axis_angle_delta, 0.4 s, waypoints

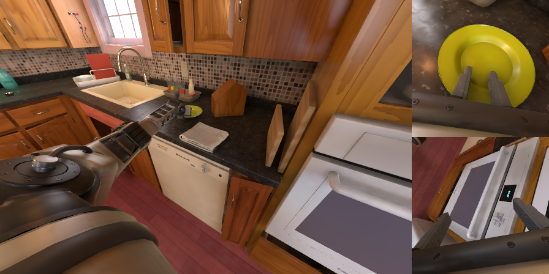R 341 -516 1230, 34 62 -71, 42 57 71, 110. L 630 643 930, 68 43 -59, 54 -84 0, 30. Head 39 36. Camera 107 54 1320, 63 51 -59, 63 -78 0

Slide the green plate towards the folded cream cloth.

right position: 0.0 0.1 0.0
left position: -3.4 -0.3 -0.3; rotation: -0.71 0.71 -0.02 0.4
head: -0.1 0.0
